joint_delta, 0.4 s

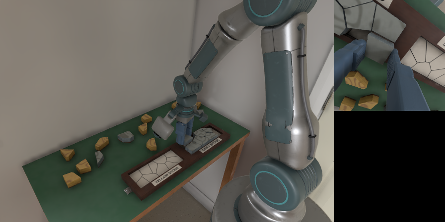R joints 22 16 132 1 32 -22, 387 -141 55, 1 1 -100, 1 100 1, 42. Torso joints 74. Base. Camera 98 477 643, 42 -72 -55, -84 -53 5

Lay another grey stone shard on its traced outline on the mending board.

R501517509502474499493 B500500500
